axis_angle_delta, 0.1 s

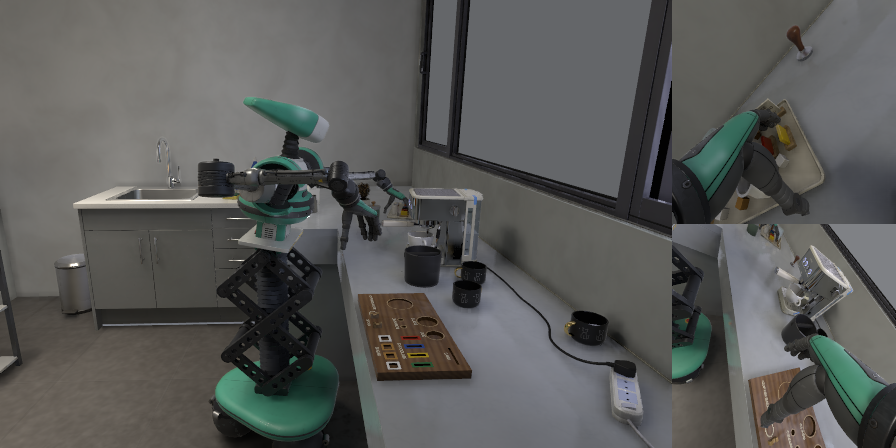R 329 -423 1042, 0 0 -100, 51 86 0, 96, tips 15 -12 123, 21 106 124, 4 106 125, -13 107 122, -28 104 102. L 477 673 875, 3 0 -100, -99 12 -3, 96, tips 15 22 117, 21 -116 118, 4 -116 120, -12 -117 116, -28 -113 96. Base. Camera 409 -1591 1395, -11 96 -25, 99 12 1

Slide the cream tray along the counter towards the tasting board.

right thumb: 0.0 0.0 0.0; index: 0.0 0.0 0.0; ring: 0.0 0.0 0.0
left position: 0.0 0.0 -0.5; rotation: -0.41 -0.57 0.71 0.7; gripper: 9.5; thumb: 0.0 0.0 0.0; index: 0.0 0.0 0.0; ring: 0.0 0.0 0.0; little: -0.1 -0.2 -0.1
